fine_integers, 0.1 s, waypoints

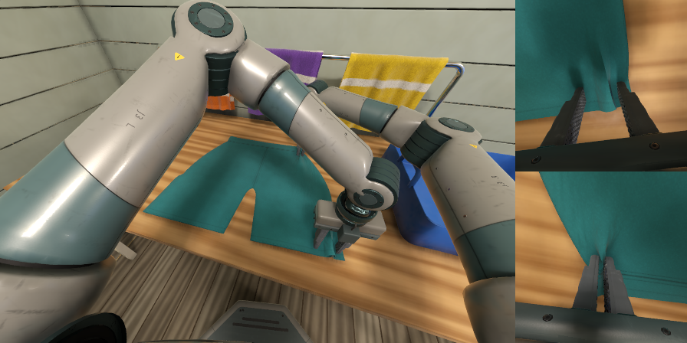R 743 -129 15, 7 -1 -100, 14 99 0, 9. L 340 -168 14, 0 0 -100, -14 -99 0, 48. Base. Head 5 45. Camera 135 6 492, 70 6 -71, 9 -100 0
74325,-12947,1545,2230,30609,-9,864,34049,-16785,1443,-31329,2219,8,4762,0,0,0,879,7839

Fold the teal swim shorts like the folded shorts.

74409,-13016,1151,2234,30635,-29,797,34012,-16789,1071,-31329,2203,13,4726,-5,17,0,875,7838
